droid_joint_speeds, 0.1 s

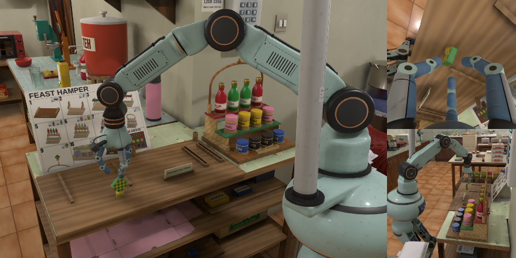R joints -51 50 72 -7 53 57, 379 484 103, 0 0 -100, 100 -3 0, 43, tips 0 -29 147, 25 15 147, -26 15 147. Torso joints 282. Base. Camera -483 810 634, 75 -53 -40, -56 -82 3

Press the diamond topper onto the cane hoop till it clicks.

[0.01, 0.11, 0.00, -0.01, -0.11, 0.01, 0.76, 0.000, 0.027, 0.000, -0.015, -0.009, 0.000, 0.019, -0.011, 0.000, 0.000, 0.000, 0.000, 0.00]
